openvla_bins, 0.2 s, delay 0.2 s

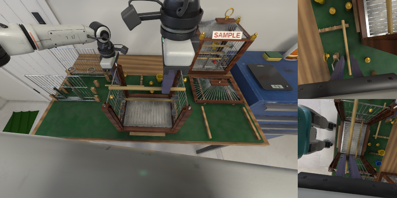R 54 -37 344, 0 54 84, 3 -84 54, 11. L -174 -113 628, 5 54 84, -7 84 -54, 23. Base. Head 7 57. Camera 1350, 0 -54 -84

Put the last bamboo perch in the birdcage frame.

128 128 128 128 128 129 1 128 128 128 128 128 128 45 128 128 128 128 128
